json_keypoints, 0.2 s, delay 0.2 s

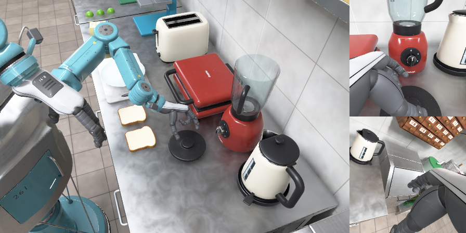R 407 50 458, 0 0 -100, 100 0 0, 96, tips 15 -12 123, 21 106 124, 4 106 125. L 513 405 103, 57 -35 -74, -54 -84 -2, 48, tips 15 -4 124, 15 -90 125, 6 -44 74. Camera 732 -179 882, -28 60 -75, 91 42 0
{"right": {"points": [406.7, 49.8, 578.0, 348.7, 49.9, 458.1, 464.7, 49.9, 458.0], "thumb": [15.0, -12.0, 123.1], "index": [21.2, 105.6, 124.3], "middle": [4.0, 106.3, 125.3]}, "left": {"points": [444.4, 446.5, 192.0, 494.2, 376.1, 101.9, 531.4, 433.3, 103.6], "thumb": [15.0, -3.6, 124.4], "index": [15.2, -90.0, 125.4], "middle": [6.2, -43.5, 74.3]}}

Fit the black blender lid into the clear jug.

{"right": {"points": [406.7, 49.7, 577.9, 348.7, 49.8, 458.0, 464.7, 49.8, 457.9]}, "left": {"points": [442.2, 447.4, 150.9, 493.9, 375.5, 63.0, 529.8, 433.6, 63.1], "thumb": [14.9, -3.3, 124.3], "middle": [6.3, -43.5, 75.1]}}
